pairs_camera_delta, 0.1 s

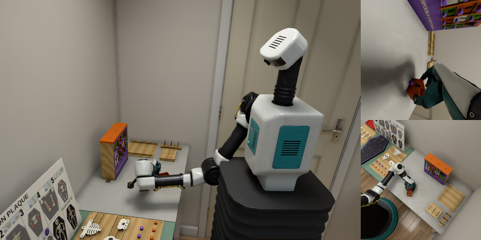R -105 293 1344, 59 56 58, -45 -37 81, 25, tips 15 19 124, 15 75 126, 6 44 74, -10 40 66, -22 39 59. Base. Camera 831, 5 -92 -39

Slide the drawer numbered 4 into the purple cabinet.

position x=+0 y=-7 z=-3 rotation rx=+0.0 ry=+0.0 rz=+0.0 grip=-16 thumb thumb_x=+1 thumb_y=+16 thumb_z=-3 index index_x=+2 index_y=-16 index_z=-3 middle middle_x=+0 middle_y=+0 middle_z=-2 ring ring_x=+0 ring_y=+0 ring_z=-3 little little_x=+1 little_y=+0 little_z=-3 | base forward=+0 left=+0 turn_left=+0.0
